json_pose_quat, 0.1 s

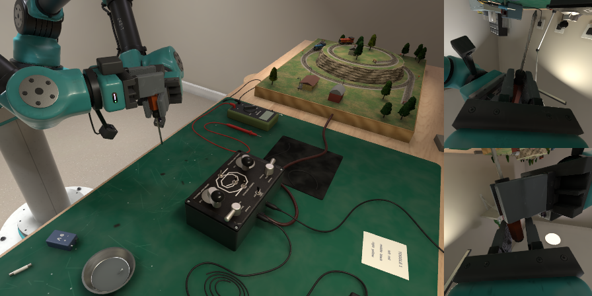R 833 -89 229, 46 88 -4, -89 46 -3, 27. L 834 -95 175, 53 -85 -4, 85 52 9, 17. Camera 1196 -489 465, -37 71 -60, 87 49 4
{"right": {"position": [0.833, -0.089, 0.229], "rotation": [0.599, -0.382, 0.610, 0.350], "gripper": 0.027}, "left": {"position": [0.834, -0.095, 0.175], "rotation": [0.620, 0.377, 0.615, -0.309], "gripper": 0.017}}

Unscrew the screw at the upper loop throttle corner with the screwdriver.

{"right": {"position": [0.834, -0.090, 0.222], "rotation": [0.584, -0.390, 0.627, 0.337], "gripper": 0.000}, "left": {"position": [0.834, -0.095, 0.176], "rotation": [0.621, 0.377, 0.614, -0.309], "gripper": 0.000}}
